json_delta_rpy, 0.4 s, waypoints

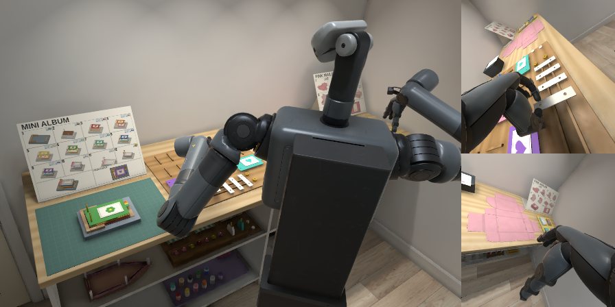R 538 -282 338, 0 0 -100, 100 0 0, 96, tips 17 -13 122, 29 106 123, 6 107 125, -18 107 121. L 343 379 46, -1 0 -100, -84 55 1, 6, tips 17 -30 108, 25 -60 109, 6 -44 65, -13 -42 57. Base. Camera -700 115 847, 84 15 -52, 21 -97 7

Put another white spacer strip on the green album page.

{"right": {"position": {"x": 0.1, "y": 0.3, "z": -0.1}, "rotation": {"roll": -0.1, "pitch": -0.1, "yaw": 0.0}}, "left": {"position": {"x": -51.4, "y": 63.1, "z": 46.1}, "rotation": {"roll": -0.1, "pitch": 0.1, "yaw": -0.1}, "grip": 0.00, "thumb": {"thumb_x": 1.1, "thumb_y": -6.5, "thumb_z": -2.8}, "index": {"index_x": 0.0, "index_y": 6.1, "index_z": -3.0}, "middle": {"middle_x": 0.0, "middle_y": -1.0, "middle_z": -1.7}, "ring": {"ring_x": 0.1, "ring_y": -0.1, "ring_z": -0.2}}}
